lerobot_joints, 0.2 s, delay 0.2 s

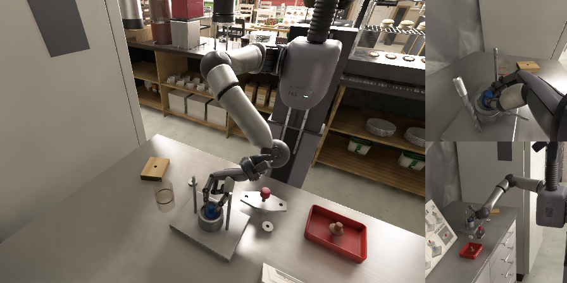R joints 99 17 57 92 48 94 12, 599 -87 74, 77 -1 -64, -1 -100 0, 10, tips 12 25 105, 20 48 106, 5 46 106, -8 36 47. Torso joints 781. Base. Camera 888 68 510, -71 -38 -59, -48 87 2
{"j1.pos": 98.8, "j2.pos": 17.1, "j3.pos": 57.2, "j4.pos": 92.1, "j5.pos": 47.6, "j6.pos": 93.6, "j7.pos": 11.8, "grip.pos": 13, "thumb_x.pos": 12.0, "thumb_y.pos": 24.7, "thumb_z.pos": 105.0, "index_x.pos": 19.9, "index_y.pos": 48.4, "index_z.pos": 105.9, "middle_x.pos": 5.4, "middle_y.pos": 46.4, "middle_z.pos": 105.7, "ring_x.pos": -8.3, "ring_y.pos": 35.7, "ring_z.pos": 47.3, "t1.pos": 781.5, "forward.pos": 0.0, "left.pos": 0.0, "turn_left.pos": 0.0}

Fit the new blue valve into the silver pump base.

{"j1.pos": 98.8, "j2.pos": 17.1, "j3.pos": 57.2, "j4.pos": 92.1, "j5.pos": 47.6, "j6.pos": 93.6, "j7.pos": 11.8, "grip.pos": 34, "thumb_x.pos": 12.0, "thumb_y.pos": 18.9, "thumb_z.pos": 105.0, "index_x.pos": 19.8, "index_y.pos": 58.2, "index_z.pos": 105.8, "middle_x.pos": 5.4, "middle_y.pos": 57.8, "middle_z.pos": 105.5, "ring_x.pos": -8.3, "ring_y.pos": 34.7, "ring_z.pos": 50.3, "t1.pos": 781.5, "forward.pos": -0.2, "left.pos": 0.1, "turn_left.pos": 0.0}
